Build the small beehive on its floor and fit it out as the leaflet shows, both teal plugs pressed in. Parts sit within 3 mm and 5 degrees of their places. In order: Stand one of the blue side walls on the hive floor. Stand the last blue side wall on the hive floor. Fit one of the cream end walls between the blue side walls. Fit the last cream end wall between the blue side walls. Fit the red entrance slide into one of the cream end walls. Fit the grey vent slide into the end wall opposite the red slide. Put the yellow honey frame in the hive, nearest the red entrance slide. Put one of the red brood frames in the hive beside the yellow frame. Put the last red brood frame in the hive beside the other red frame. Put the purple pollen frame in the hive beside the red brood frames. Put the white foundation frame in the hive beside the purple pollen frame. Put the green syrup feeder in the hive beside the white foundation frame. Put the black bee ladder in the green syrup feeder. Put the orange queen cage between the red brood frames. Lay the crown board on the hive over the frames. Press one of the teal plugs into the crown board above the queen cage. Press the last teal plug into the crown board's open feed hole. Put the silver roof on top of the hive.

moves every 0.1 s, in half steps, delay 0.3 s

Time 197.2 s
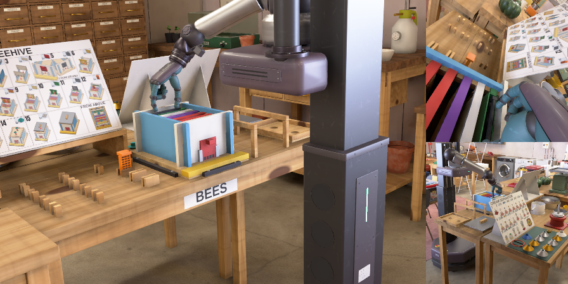C516 R456584654500600500412500452037t515511625i515582625m506543574r490540566l479539560e556493653

R501500498502496501500
R501500498500494500500
R501500496500490500500
R501500496500488500500
R502500494500488500500
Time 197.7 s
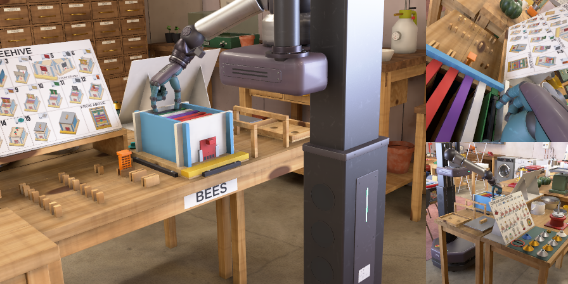C516 R456584654500600500413500451037t515511625i515582625m506543574r490540566l479539560e556494653

hold
hold
R501494498t499501499
R501488498500502500500
R501476498500504500500
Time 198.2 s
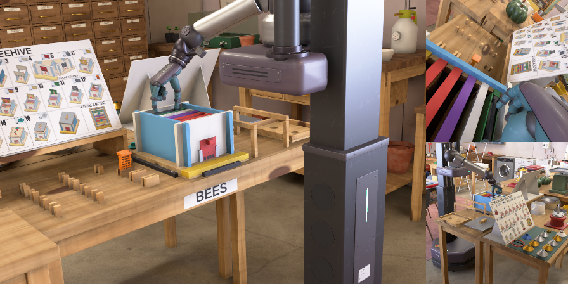C516 R456584653500600500416500445037t516511625i515582625m506543574r490540566l479539560e556495654

R503468499
R503472499t500499501
hold
hold
hold
